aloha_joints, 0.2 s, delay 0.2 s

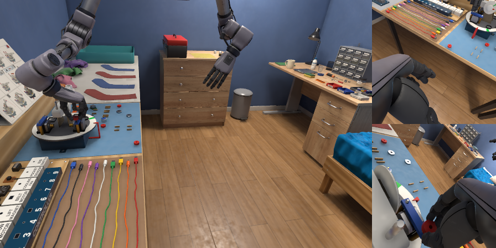R joints 6 26 78 59 -107 -121, 326 -380 150, -3 3 -100, -50 87 4, 16, tips 15 28 125, 22 60 125, 5 57 126, -12 43 56, -28 40 51. L joints -35 26 138 51 -86 0, 180 211 269, -53 -26 -81, -77 55 32, 96, tips 15 12 123, 26 -105 124, 5 -106 125, -16 -106 122, -40 -102 103. Torso joints 772. Base. Camera 1215 -127 568, -87 19 -46, 19 98 5
[-0.602, 0.448, 2.403, 0.894, -1.500, 0.000, 1.00, 0.015, 0.012, 0.123, 0.026, -0.105, 0.124, 0.005, -0.106, 0.125, -0.016, -0.106, 0.122, -0.040, -0.102, 0.103, 0.098, 0.460, 1.365, 1.029, -1.876, -2.117, 0.17, 0.015, 0.028, 0.125, 0.022, 0.060, 0.125, 0.005, 0.057, 0.126, -0.012, 0.043, 0.056, -0.028, 0.040, 0.051, 0.772, 0.000, 0.000, 0.000]

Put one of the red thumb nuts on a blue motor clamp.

[-0.602, 0.448, 2.403, 0.895, -1.500, 0.000, 1.00, 0.015, 0.012, 0.123, 0.026, -0.105, 0.124, 0.005, -0.106, 0.125, -0.016, -0.106, 0.122, -0.040, -0.102, 0.103, 0.100, 0.462, 1.355, 1.028, -1.872, -2.124, 0.01, 0.016, 0.042, 0.121, 0.021, 0.053, 0.123, 0.005, 0.050, 0.123, -0.012, 0.044, 0.056, -0.027, 0.039, 0.051, 0.772, 0.000, 0.000, 0.000]
